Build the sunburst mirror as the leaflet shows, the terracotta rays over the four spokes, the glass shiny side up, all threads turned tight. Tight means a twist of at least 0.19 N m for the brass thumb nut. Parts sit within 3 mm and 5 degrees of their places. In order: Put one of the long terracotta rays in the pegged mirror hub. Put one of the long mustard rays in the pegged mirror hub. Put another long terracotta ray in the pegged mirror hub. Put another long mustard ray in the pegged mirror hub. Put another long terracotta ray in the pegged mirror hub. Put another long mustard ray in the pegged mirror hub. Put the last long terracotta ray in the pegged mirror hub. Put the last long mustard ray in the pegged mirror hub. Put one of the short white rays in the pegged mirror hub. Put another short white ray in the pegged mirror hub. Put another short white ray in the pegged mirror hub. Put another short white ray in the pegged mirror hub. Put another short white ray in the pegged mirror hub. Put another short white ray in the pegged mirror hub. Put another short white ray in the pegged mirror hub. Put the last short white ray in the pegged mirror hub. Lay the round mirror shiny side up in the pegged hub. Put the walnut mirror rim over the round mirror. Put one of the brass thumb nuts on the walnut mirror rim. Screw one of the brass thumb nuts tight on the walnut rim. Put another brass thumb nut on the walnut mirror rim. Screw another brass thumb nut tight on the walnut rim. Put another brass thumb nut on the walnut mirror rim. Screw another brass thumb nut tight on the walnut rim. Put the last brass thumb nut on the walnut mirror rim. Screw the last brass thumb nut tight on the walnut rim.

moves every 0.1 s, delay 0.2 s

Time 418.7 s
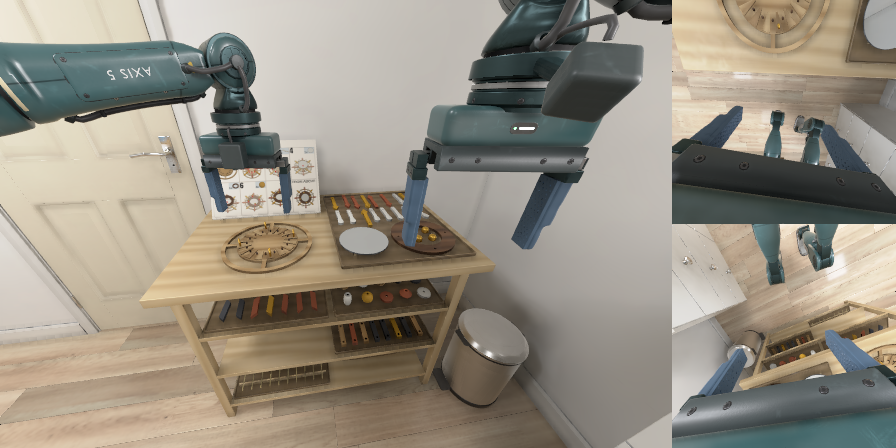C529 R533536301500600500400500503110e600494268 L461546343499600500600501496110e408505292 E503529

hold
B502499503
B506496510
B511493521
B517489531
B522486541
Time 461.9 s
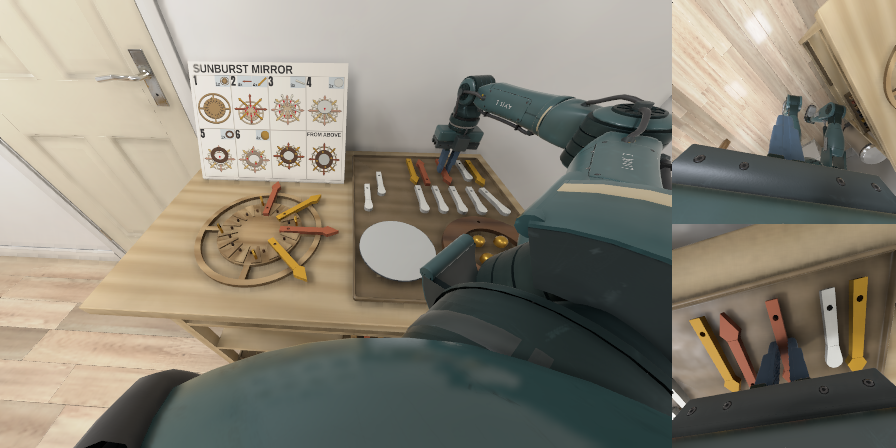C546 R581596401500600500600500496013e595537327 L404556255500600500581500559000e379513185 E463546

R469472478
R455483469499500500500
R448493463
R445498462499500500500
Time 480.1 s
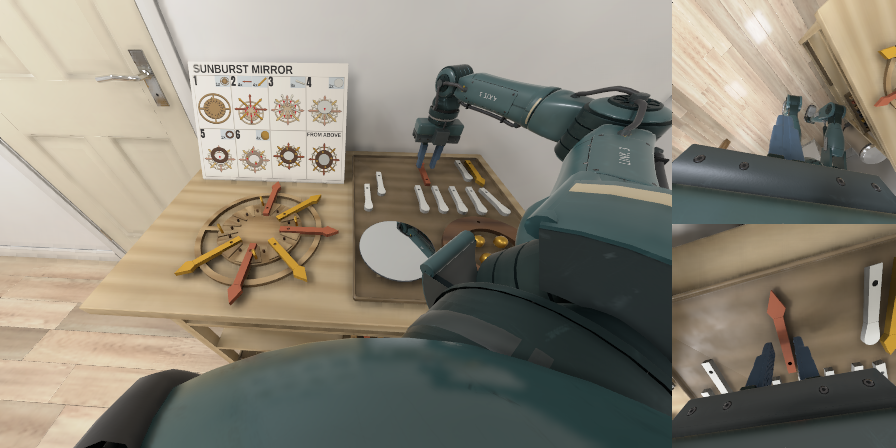C546 R565592399500600500600500496028e593535329 L404556255500600500581500559000e379513185 E463546

R500509500
R500505500500500500472
hold
hold
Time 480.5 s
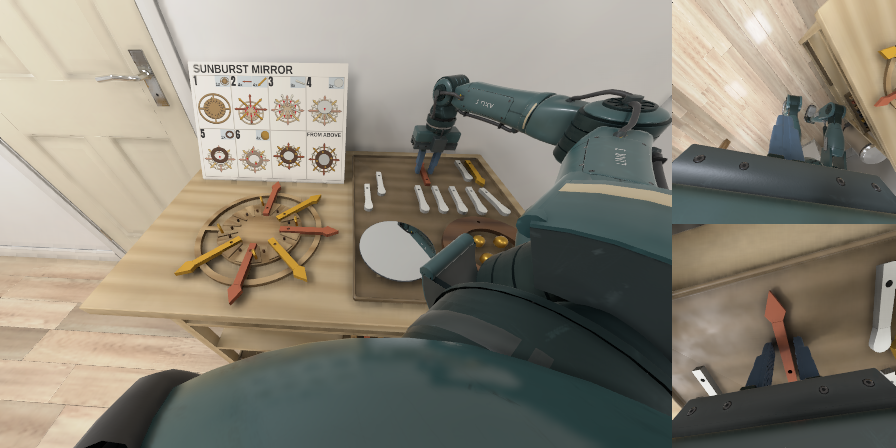C546 R565596399500600500600500497028e593536329 L404556255500600500581500559000e379513185 E463546

hold
R499499500
R499494499
R498486498
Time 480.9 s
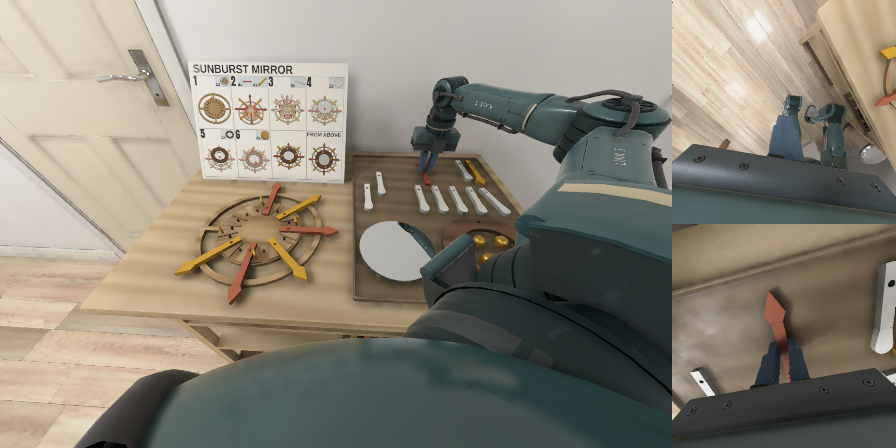C546 R565597399500600500600500497013e593536329 L404556255500600500581500559000e379513185 E463546

R493476495500498500500
R485469490500495500500
R469473480499491500500
R456482471499487499500
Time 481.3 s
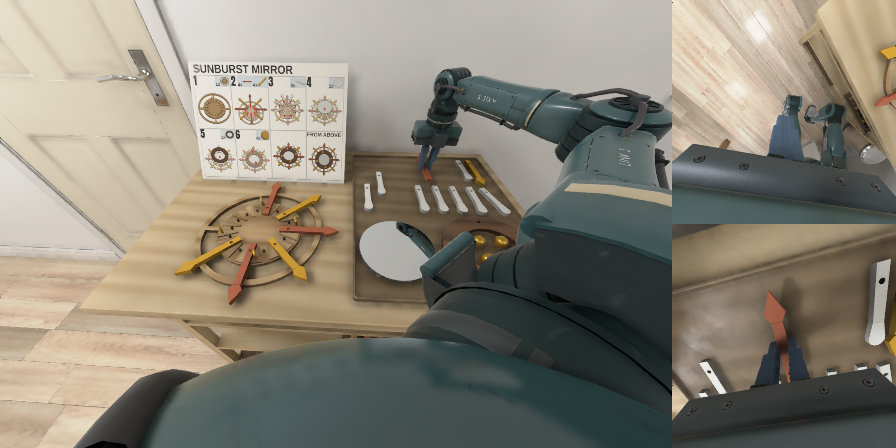C546 R564591398500600500600500498013e594535329 L404556255500600500581500559000e379513185 E463546

R448492467500484499500
R445498466500482500500
R444500468499480501500e487491510
R443501470499479501500e481487514
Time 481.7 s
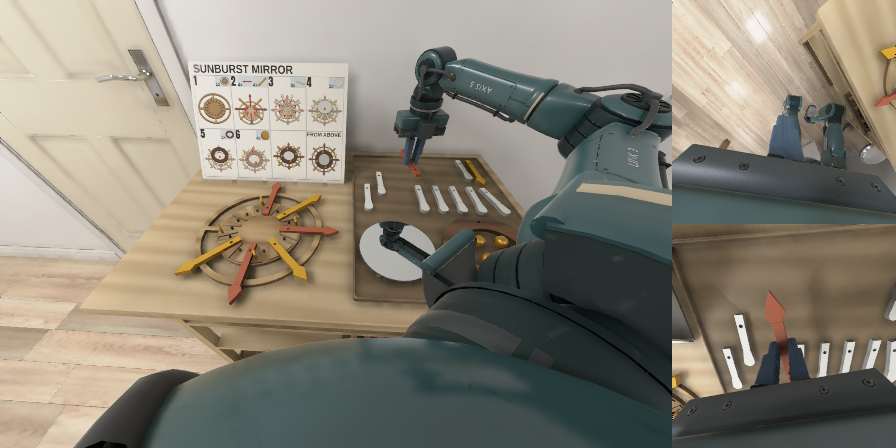C546 R546582387501600500599499516013e594534329 L404556255500600500581500559000e379513185 E463546

R441500471500478500500
R441501472500477500500
R440500475499476501500
R440500477499476501500e458486519
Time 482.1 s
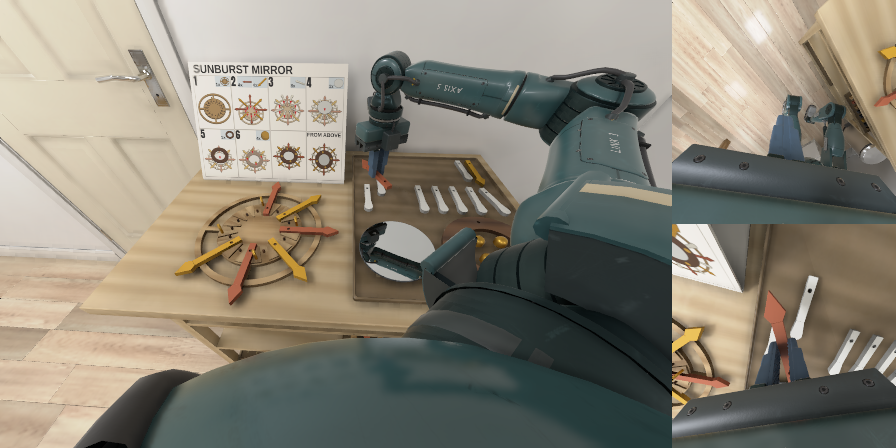C545 R521582374501600500589499546013e585530335 L404556255500600500581500559000e379513185 E463546

R440500478500476500500e453485517
R439500479500476500500e450489515
R439500480500477501500e447492512
R439500481500477501500e445493508
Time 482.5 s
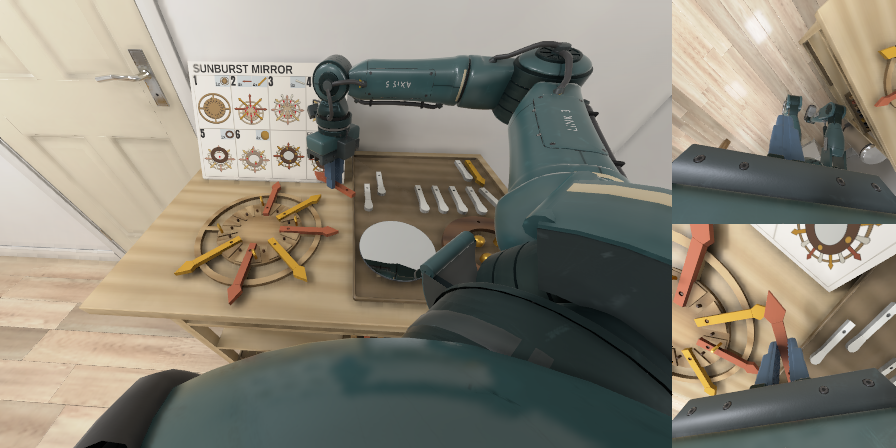C546 R495582363501600500566500575013e567524343 L404556255500600500581500559000e379513185 E463546

R439499481500478501500e442496504
R439500481500480501500e442497499
R439500481500481500500e441499494
R440500481501483500500
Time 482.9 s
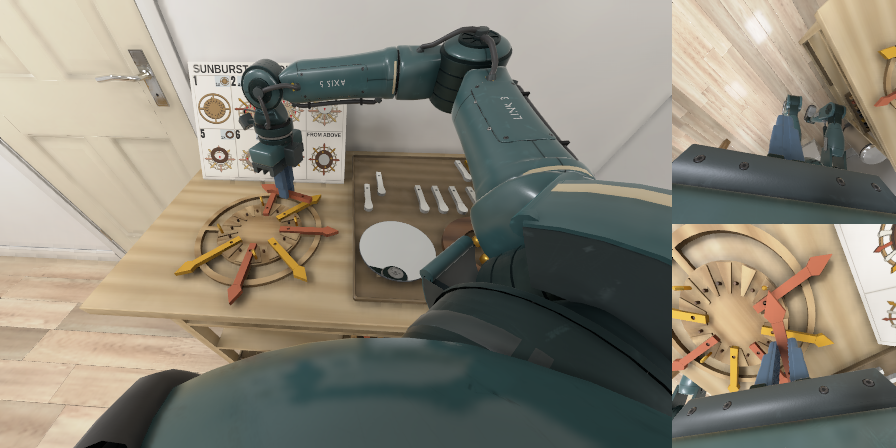C546 R468582354501600500536500593013e542521347 L404556255500600500581500559000e379513185 E463546

R444502482501486501500
R450505484500489501500
R462507489500493501500
R475508493
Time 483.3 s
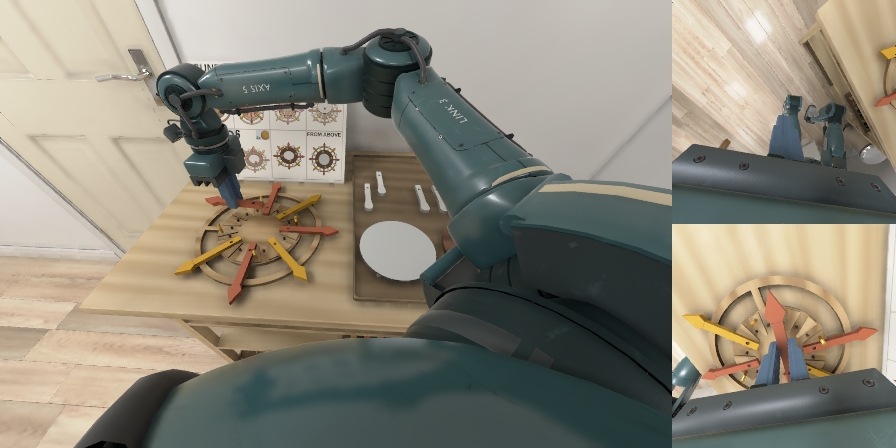C546 R441582346501600500511500599013e516521343 L404556255500600500581500559000e379513185 E463546

R487506497
R494504499
R498502500500500500500
hold
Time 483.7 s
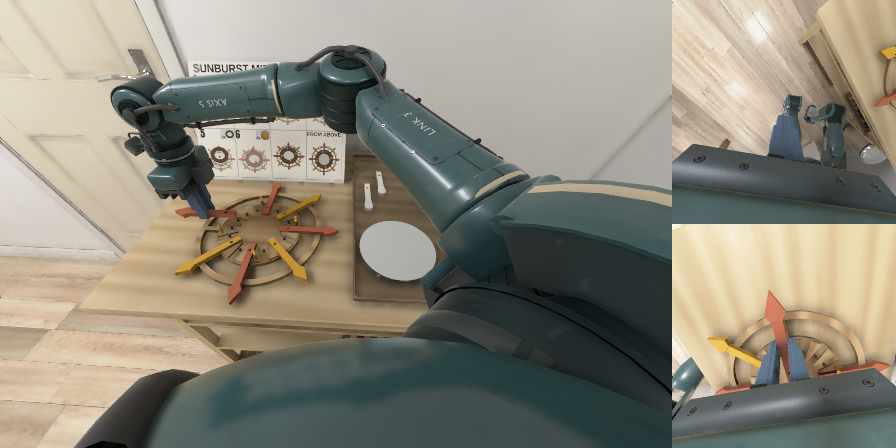C546 R429585341500600500504500600013e504524338 L404556255500600500581500559000e379513185 E463546

hold
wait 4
R500504501
R500510501
R500515501
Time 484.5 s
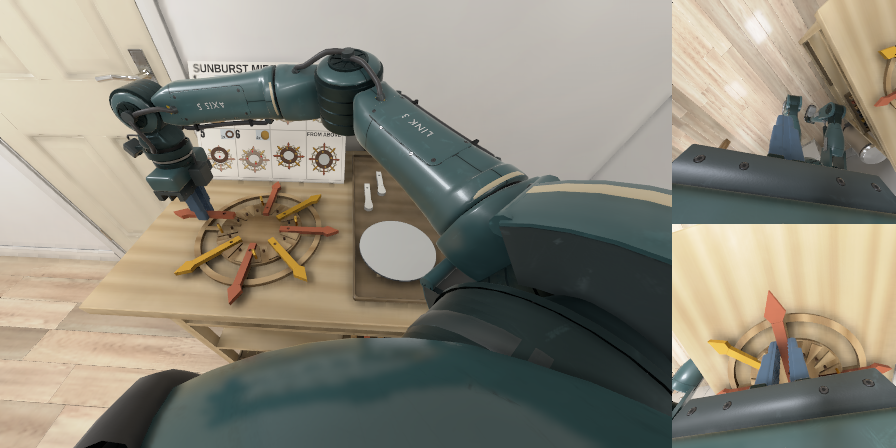C546 R428586341500600500504500600013e503525338 L404556255500600500581500559000e379513185 E463546

R501517500
R500513500
R500509500
R500507500
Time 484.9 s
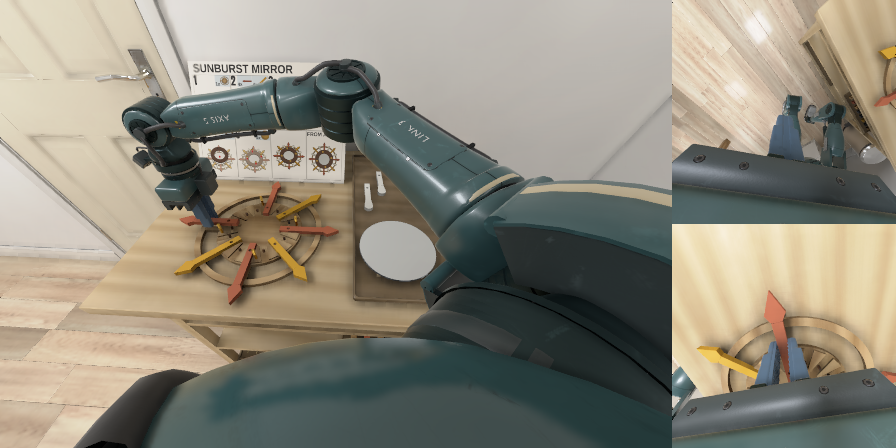C546 R429593342500600500504500600013e503528338 L404556255500600500581500559000e379513185 E463546

R500505500
R500503500
hold
hold
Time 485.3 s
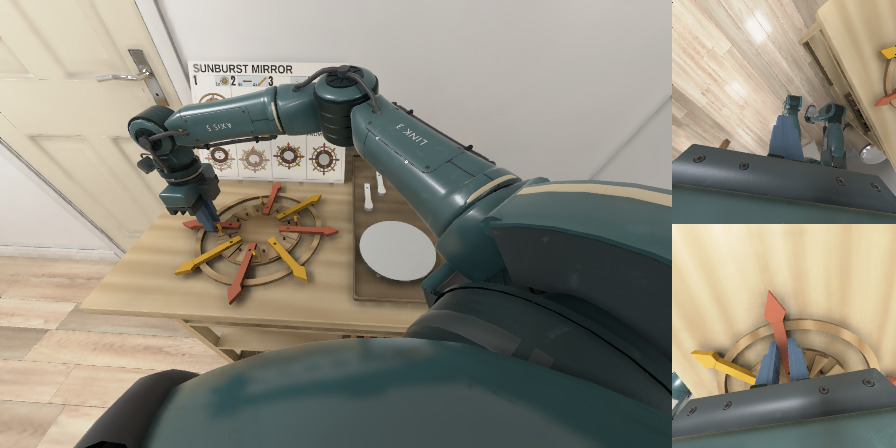C545 R429595342500600500504500600013e503529338 L404556255500600500581500559000e379513185 E463546

hold
R500500500500500500515
hold
hold
hold
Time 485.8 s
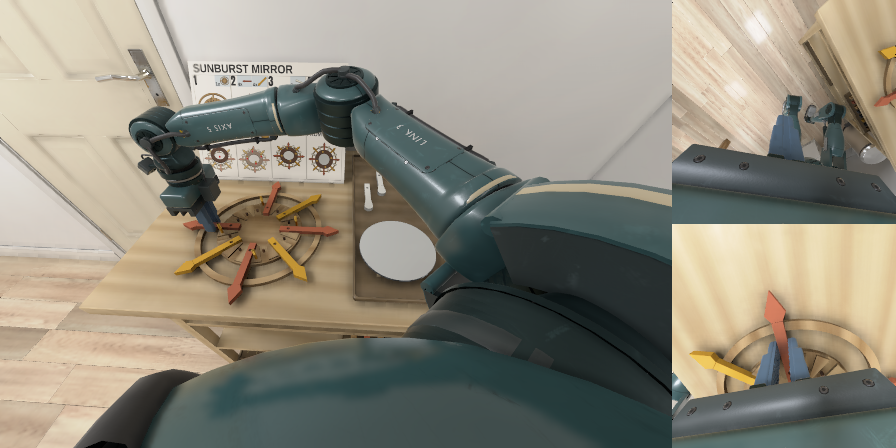C546 R429595342500600500504500600018e503529338 L404556255500600500581500559000e379513185 E463546

R500496500
R500490500
R503481501500501500500
R508471502
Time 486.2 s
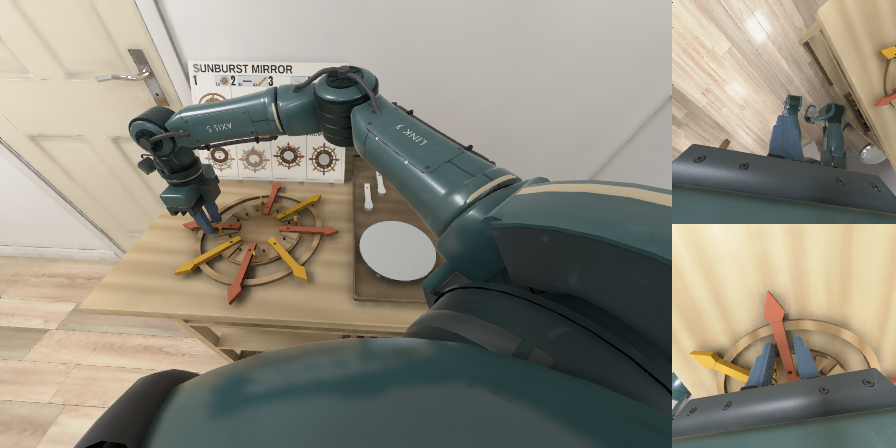C546 R429595342500600500504500600028e503529338 L404556255500600500581500559000e379513185 E463546

R522471507500504500500
R543482514500508500500
R557493520500511500500
R561498521499512500500e560494515
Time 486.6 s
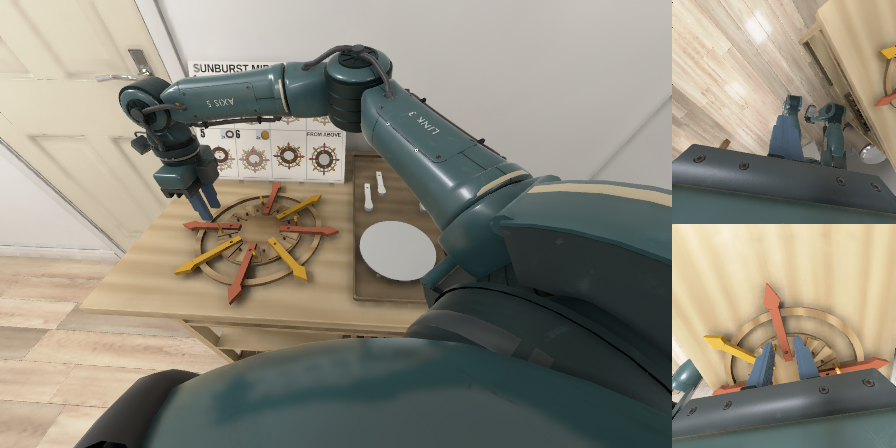C546 R433584343500600500507500600028e509524340 L404556255500600500581500559000e379513185 E463546

R562500520499514500500e560494509
R562501520500515499500e559499505
R562501520500516499500e558505501
R562501520500517499500e557505496
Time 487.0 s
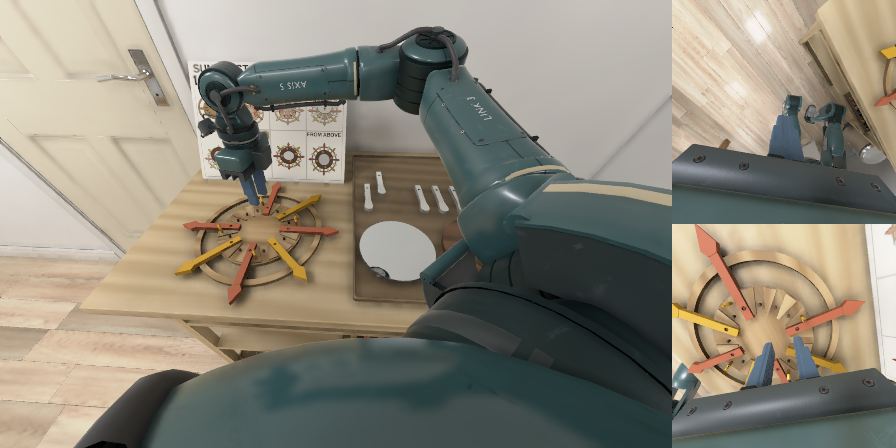C546 R459582352499600500525500597028e535521347 L404556255500600500581500559000e379513185 E463546

R562501521500518499500e557506491
R561500520499519500500e553508488
R561501520499519500500
R561501520500519499500
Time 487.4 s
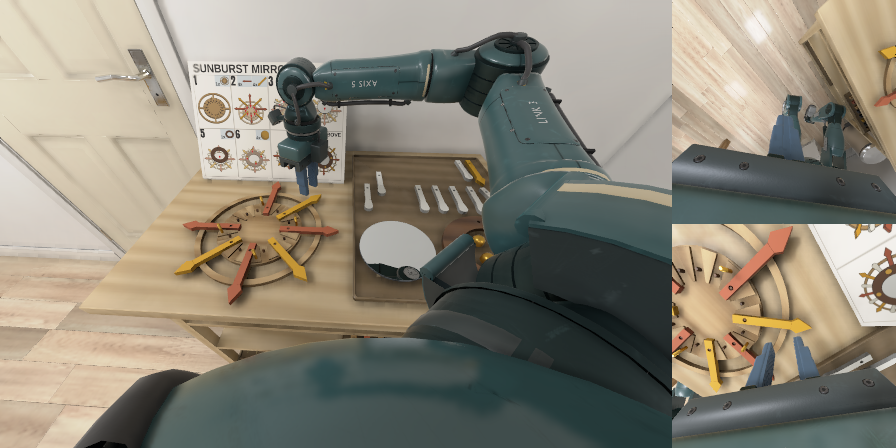C546 R487582361500600500549500587028e560523345 L404556255500600500581500559000e379513185 E463546

R561500521500519499500
R561500521500519500500
R561501520500520500500
R561500520500520499500
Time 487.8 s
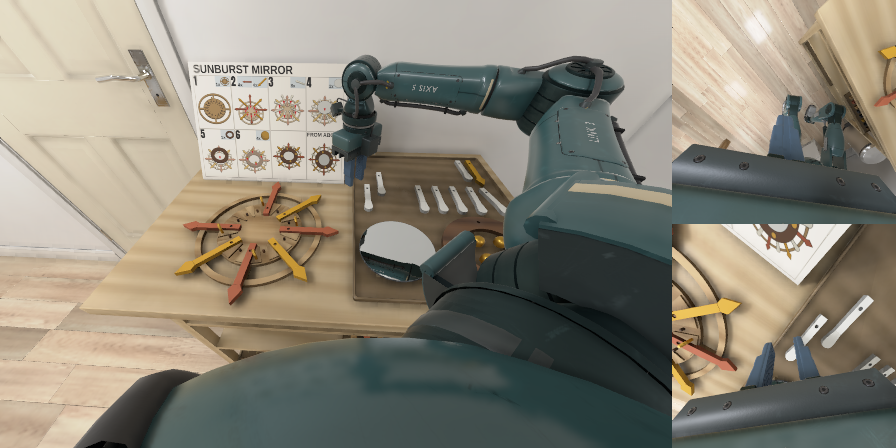C546 R514583370500600500573501569028e582529337 L404556255500600500581500559000e379513185 E463546

R561500521500519499500
R561500521500518499500
R561501520500518499500
R560500520500517500500
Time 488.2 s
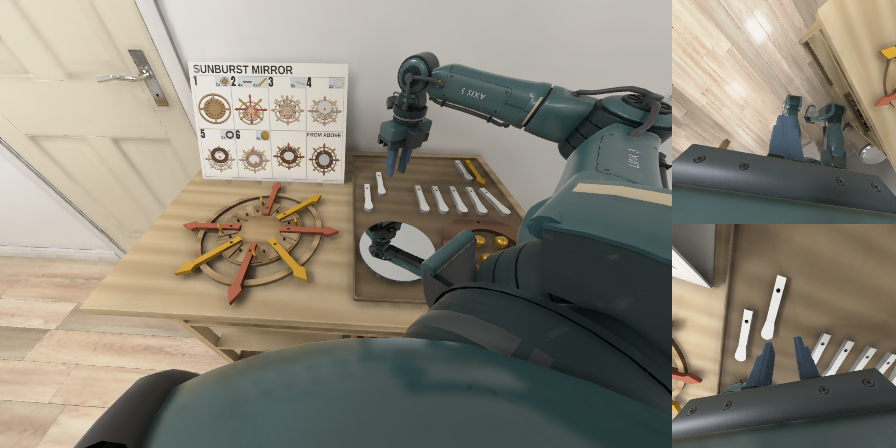C546 R541583379499600500590501544028e595536327 L404556255500600500581500559000e379513185 E463546

R560500520500516500500
R561501521500515499500
R561504521500514499500
R559507521501512499500
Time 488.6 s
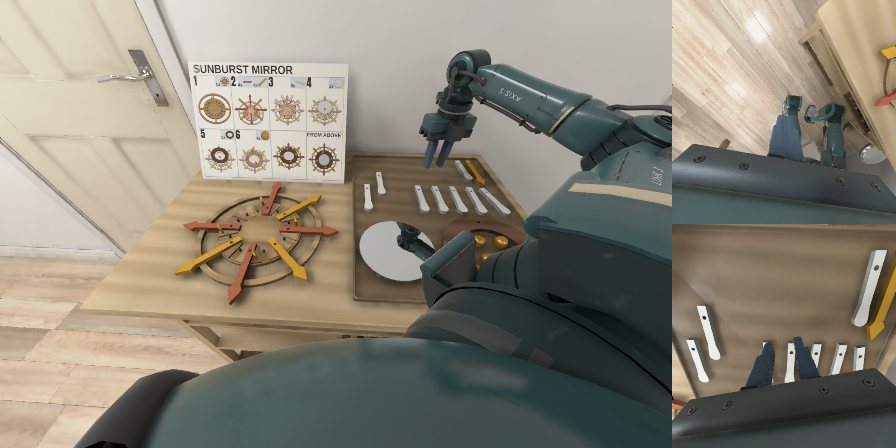C546 R568583388499600499598501519028e601539321 L404556255500600500581500559000e379513185 E463546

R553510518501510499500
R543513516501508500500
R531514512501505500500
R519511509501502499500
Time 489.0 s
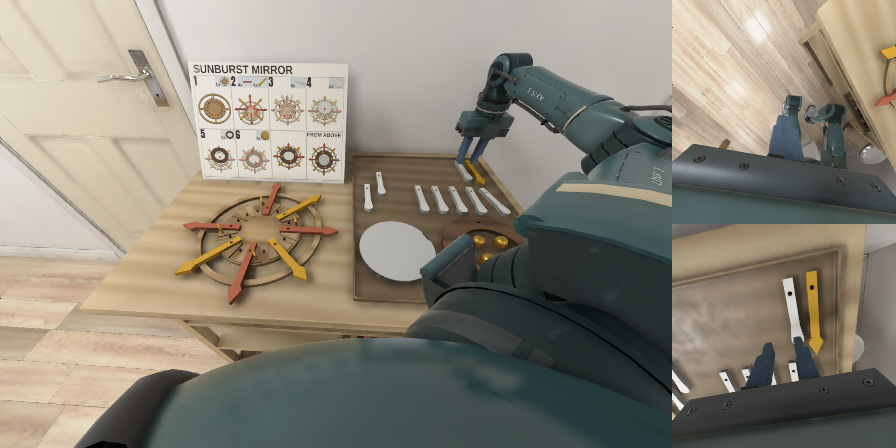C546 R594586396500600499600500500028e601539322 L404556255500600500581500559000e379513185 E463546

R510507505
R505504503
R502502502
R500501501
